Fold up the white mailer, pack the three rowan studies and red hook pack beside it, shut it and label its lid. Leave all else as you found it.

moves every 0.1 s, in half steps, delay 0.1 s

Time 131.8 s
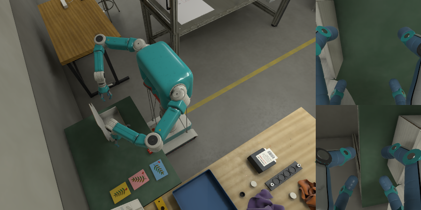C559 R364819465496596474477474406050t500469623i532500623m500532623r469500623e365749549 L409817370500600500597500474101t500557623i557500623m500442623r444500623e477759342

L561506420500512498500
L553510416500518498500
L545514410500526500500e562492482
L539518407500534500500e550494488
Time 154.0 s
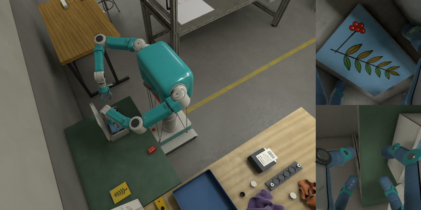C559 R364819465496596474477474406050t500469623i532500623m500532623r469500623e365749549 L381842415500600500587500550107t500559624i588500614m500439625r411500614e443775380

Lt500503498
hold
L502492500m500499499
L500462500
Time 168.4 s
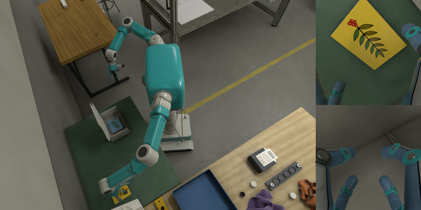C559 R372819522484596478436473428050t500469623i532500623m500532623r469500623e415749594 L405832290500600499552499415110t500562623i588500614m500439623r411500614e462755325

L503546497
L502538500
L502532500
L502518500
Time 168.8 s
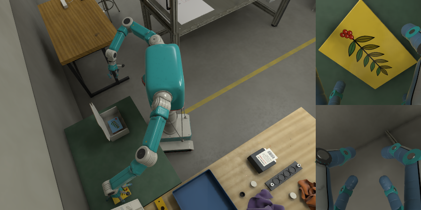C559 R372819522484596478436473428050t500469623i532500623m500532623r469500623e415749594 L405843289500600499553499415110t500562623i588500614m500439623r411500614e460760326

hold
hold
hold
Lt500493500m500507500
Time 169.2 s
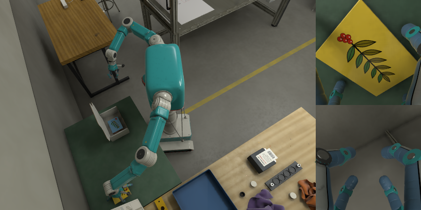C559 R372819522484596478436473428050t500469623i532500623m500532623r469500623e415749594 L405844289500600499553499415110t500562623i588500614m500439623r411500614e460761326

Lt500491501m500512502
Lt500491500m500512501
Lt500492500m500512501
Lt500494499m500512500
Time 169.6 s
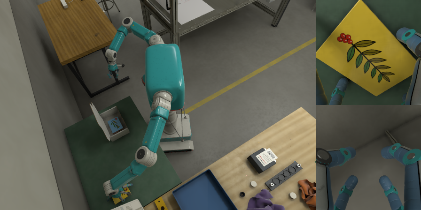C559 R372819522484596479436473428050t500469623i532500623m500532623r469500623e415749594 L405844289500600499553499415091t500553624i588500614m500449624r411500614e460761326

Lt500494499m500512500
Lt500493499m500512499
Lt500490498
Lt500487498
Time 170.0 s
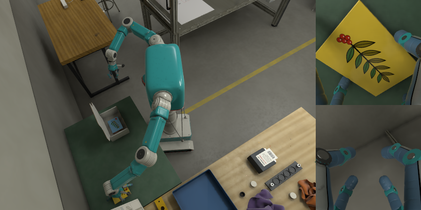C559 R372819522484596479436473428050t500469623i532500623m500532623r469500623e415749594 L405844289500600499553499415086t500551623i588500614m500452624r411500614e460761326

Lt500484498
Lt500482499
Lm500513500
L502494500
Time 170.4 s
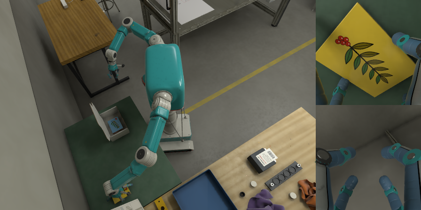C559 R372819522484596479436473428050t500469623i532500623m500532623r469500623e415749594 L405844289500600499553499415085t500546622i588500614m500448624r411500614e460761326

L500482500
L500464498
L500438498
L502422500
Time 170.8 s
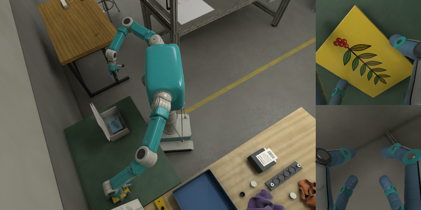C559 R372819522484596479436473428050t500469623i532500623m500532623r469500623e415749594 L405839289500600499553499415085t500544623i588500614m500446624r411500614e462757325

L502446500
L502480500502500500500
hold
hold
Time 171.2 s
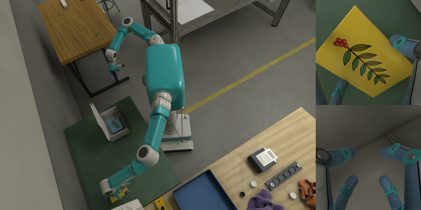C559 R372819522484596479436473428050t500469623i532500623m500532623r469500623e415749594 L405830289500600500553500415085t500544623i588500614m500446624r411500614e463753325

hold
hold
L510488542500472500500
L520478585498444500500
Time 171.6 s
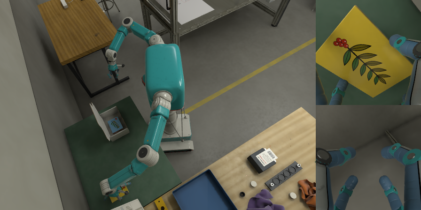C559 R372819522484596479436473428050t500469623i532500623m500532623r469500623e415749594 L405830290500600500555500417085t500544623i588500614m500446624r411500614e465751324

L529472602498434500500
L528474604500434502500
L525476601500434500500
L523474600502432500500
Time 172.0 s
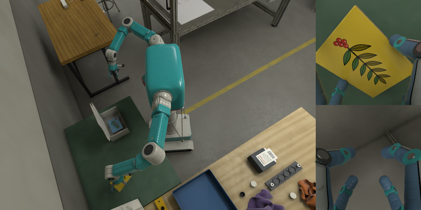C559 R372819522484596479436473428050t500469623i532500623m500532623r469500623e415749594 L411826312500600499588500452085t500544623i588500614m500446624r411500614e475739325

L524472603502432500500
L527474601500434500500
L525476601500434500500
L523476600502432500500
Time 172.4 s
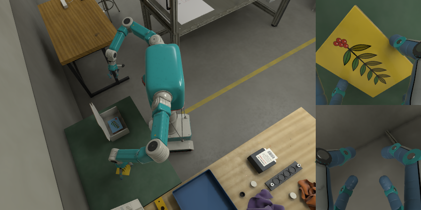C559 R372819522484596479436473428050t500469623i532500623m500532623r469500623e415749594 L416821334500600499600500500085t500544623i588500614m500446624r411500614e479733326

L518476603502436500500
L508478603500444500500
L487484602500458500500
L469490600502474500500e431548495
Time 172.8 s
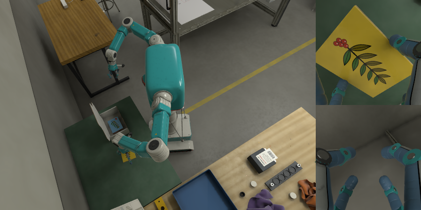C559 R372818522484596479436473428050t500469623i532500623m500532623r469500623e415749594 L419817357501600499591500542085t500544623i588500614m500446624r411500614e474736325

L454494596502488500500e411554503
L447496592
L445500590
L445500591500500502500
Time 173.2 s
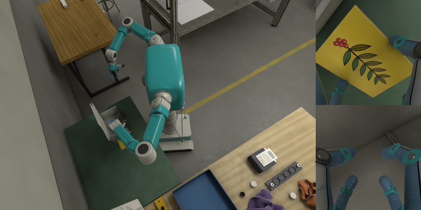C559 R372819522484596479436473428050t500469623i532500623m500532623r469500623e415749594 L408816378501600500587499550085t500544623i588500614m500446624r411500614e453749328

L443498591
L443498591
L445498590
L447500590
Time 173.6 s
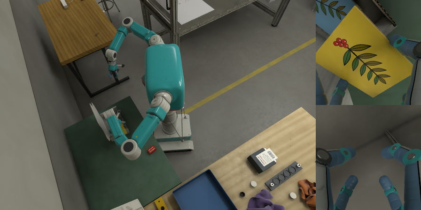C559 R372819522484596479436473428050t500469623i532500623m500532623r469500623e415749594 L395817398500600500587500550085t500544623i588500614m500446624r411500614e432759340

L448506586
L450516576
L464536545
L480556516e486524523
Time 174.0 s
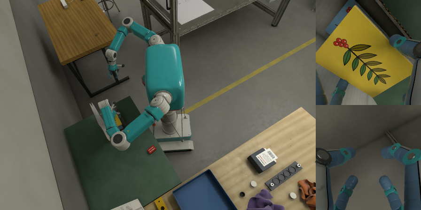C559 R372819522484596479436473428050t500469623i532500623m500532623r469500623e415749594 L384820415501600500587500550085t500544623i588500614m500446624r411500614e419765353

L494568501e500530510
L498568500
L500558500
L502542500
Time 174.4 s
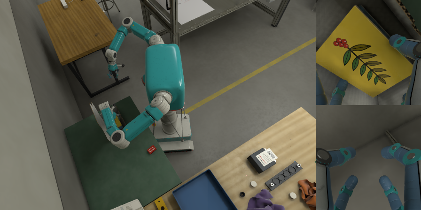C559 R372819522484596479436473428050t500469623i532500623m500532623r469500623e415749594 L382835416501600500587500550085t500544623i588500614m500446624r411500614e419772355

L502522499
L502504500
hold
hold
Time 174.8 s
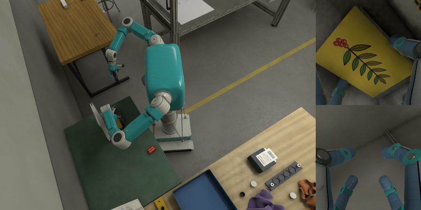C559 R372819522484596479436473428050t500469623i532500623m500532623r469500623e415749594 L382839416500600500587500550085t500544623i588500614m500446624r411500614e419774356

Lt500514499m500493499
Lt500518498m500491499
Lt500518497m500489498
Lt500512498m500492499
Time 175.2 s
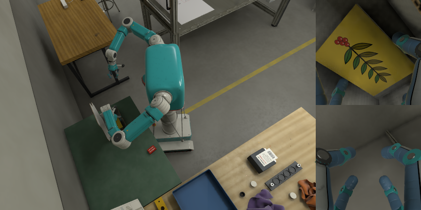C559 R372819522484596479436473428050t500469623i532500623m500532623r469500623e415749594 L382839416500600500587500550102t500557622i588500614m500441624r411500614e419774356

Lt500503501m500497500
L502498500t500496503m500500501
Lt500492504
Lt500495503
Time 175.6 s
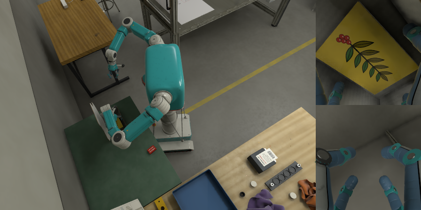C559 R372819522484596479436473428050t500469623i532500623m500532623r469500623e415749594 L382839416500600500587500550111t500561623i588500614m500436623r411500614e419774356

Lt500501500m500501500
Lt500504499
hold
hold
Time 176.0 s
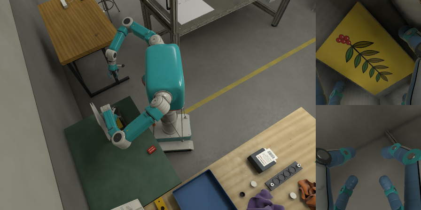C559 R372819522484596479436473428050t500469623i532500623m500532623r469500623e415749594 L382839416500600500587500550109t500560624i588500614m500437624r411500614e419774356

L499460498t500497499i480500509m500503499r520500509
L499422498t500488499i472500509m500511499r528500509
L506402499i474500508m500511500
L519408497500504500500t500491500i482500503m500512500r518500503
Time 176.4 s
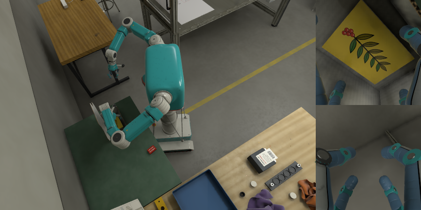C559 R372819522484596479436473428050t500469623i532500623m500532623r469500623e415749594 L382829415500600500587500550098t500554623i570500622m500443623r430500622e419767354

L537434466500514500500t500496500i486500500m500506500r514500500
L551464434500526500500i488500500m500505500r513500500
L560484416500532498500i489500500m500503500r512500500
L559494411499534498500t500499500i494500500r506500500e579464431
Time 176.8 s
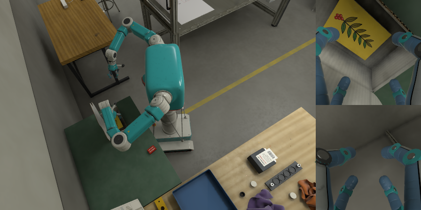C559 R372819522484596478436473428050t500469623i532500623m500532623r469500623e415749594 L390817406500600500593500537083t500548623i552500623m500452623r447500623e429760342

L559498409498534500500t500506500m500504500r503500500
L557496411500534500500t500497500i486500499m500514498r514500499
L559496409500534498500t500498500i498500500m500500501r502500500
L559496409500534498500t500492500i488500499m500509499r512500499
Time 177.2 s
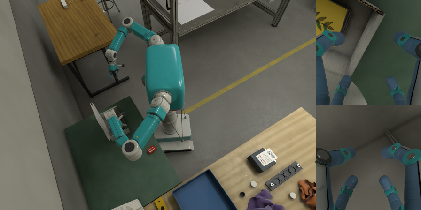C559 R372819522484596478436473428050t500469623i532500623m500532623r469500623e415749594 L403816386500600500599500512076t500549623i544500623m500459623r457500623e450751329

L559496409500534500500t500499500i505500500m500493500r495500500
L557496409500536500500t500501500m500495500
L559496409500536498500
L555496417498532500500
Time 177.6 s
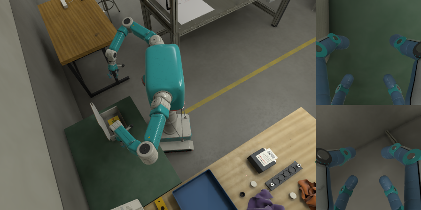C559 R372819522484596478436473428050t500469623i532500623m500532623r469500623e415749594 L416816366500600500599500486077t500546623i544500623m500456623r456500623e472737325

L533498448498520500500
hold
L500498498
L500498500500500500500
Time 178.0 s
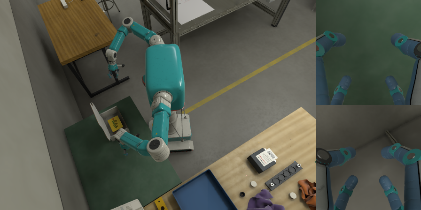C559 R372819522484596479436473428050t500469623i532500623m500532623r469500623e415749594 L421816357500600500597500474080t500547623i546500623m500454623r454500623e479732326

hold
hold
L498498501 B500500501
R500498498 B500500503
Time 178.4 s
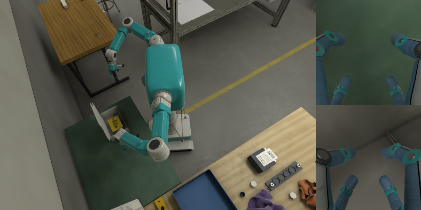C559 R372819522484596479436473428050t500469623i532500623m500532623r469500623e415749594 L421816357500600500597500474080t500547623i546500623m500454623r454500623e478732326

R499496496500498500500 L498496501500502500500 B500500505
R498496493 L500496502 B500500508
R498496491500498500500 L499498504 B500500510
R500496490 L497498503 B500501512
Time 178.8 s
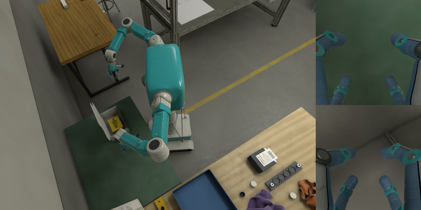C559 R371819520485596478438474427050t500469623i532500623m500532623r469500623e412749592 L422816357500600500597500474080t500547623i546500623m500454623r454500623e480733326

R500498490500498500500 L491498504500502500500 B500501514
R500498492 L486498507500504500500 B500501515
R499498494500498500500 L483498510500506500500 B500502515
R499496494 L481496512500506500500 B500503517
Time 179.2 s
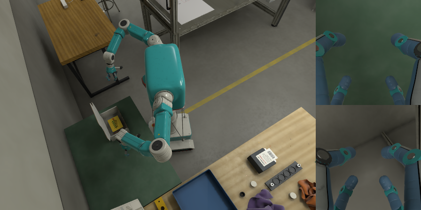C559 R368819514486596478441474423050t500469623i532500623m500532623r469500623e406750588 L423816356500600500597500476080t500547623i546500623m500454623r454500623e483736326

R500496492 L479496509500506502500 B500503518
R502498492 L477498511500506502500 B500504519
R501498494500498500500 L474498512500506500500 B500505521
R501498494 L472498514500506500500 B500505522
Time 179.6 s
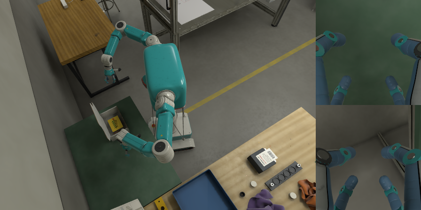C559 R366819507487596477446474420050t500469623i532500623m500532623r469500623e399750583 L424816356500600500597500477080t500547623i546500623m500454623r454500623e486740326

R500496492 L472498514500508500500 B500506522
L470498515500510500500 B499507522
R501498496 L467496517500510500500 B499508522
R503498495 L467496519500508500500e463516499 B499509524
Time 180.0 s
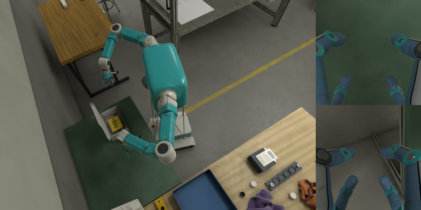C559 R363818498489596476452474416050t500469623i532500623m500532623r469500623e390750576 L425816356500600500597500477080t500547623i546500623m500454623r454500623e488745326

R504498493 L465498516500508500500 B498510522
L463498516500510500500 B497511522
R503496497 L467496519500510502500 B497511525
R506496493500498502500 L470496515500508502500 B497512525
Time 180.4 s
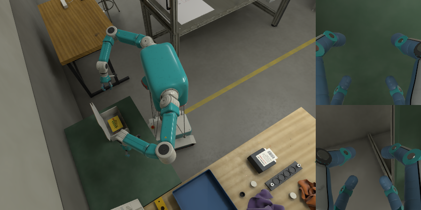C559 R361819489491596475459474413050t500469623i532500623m500532623r469500623e382750569 L425816356500600500597500477080t500547623i546500623m500454623r454500623e489748327

R504498493 L468498515500508500500 B497514524
R501498496 L465498516500510500500 B497514525
R500496498 L465498518500510500500 B497515524
R504496499 L465496518500508500500 B497516522
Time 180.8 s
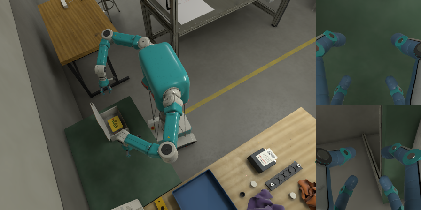C559 R360819479493596474466473410050t500469623i532500623m500532623r469500623e374751561 L425816355500600500598500478080t500547623i546500623m500454623r454500623e491752329

R504498499500502500500 L467496517500508500500 B497518521
R504498501 L467498517500510502500 B497518521
R504498501 L470498515500510502500 B497519521
R504496499 L474498514498508500500 B498520519
